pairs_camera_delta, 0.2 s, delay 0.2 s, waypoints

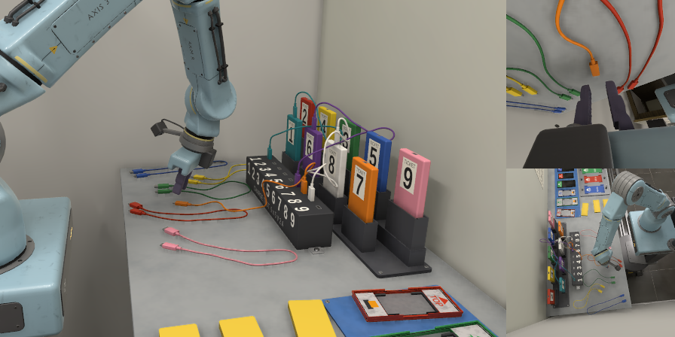R -147 32 1074, -34 87 37, -23 30 -92, 21. Base. Camera 1212, 3 -95 -31

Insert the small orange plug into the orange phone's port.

position x=+4 y=+9 z=+2 rotation rx=+2.1 ry=-3.3 rz=+8.4 | base forward=+0 left=+0 turn_left=+0.0
